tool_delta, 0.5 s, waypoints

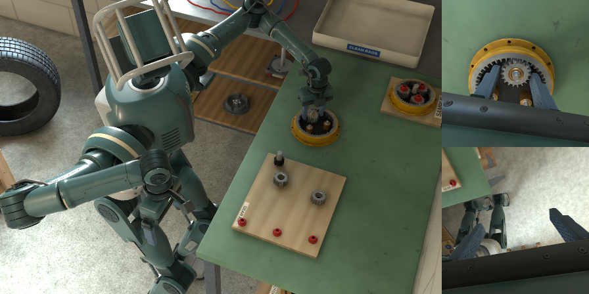R -155 1165 761, 0 100 0, -43 0 -90, 110. L 297 1458 1392, 0 100 0, 96 0 27, 52. Base. Camera 1500, -1 76 65, 100 2 0

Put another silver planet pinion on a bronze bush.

R500500500 L465469449500500509511 B500500500
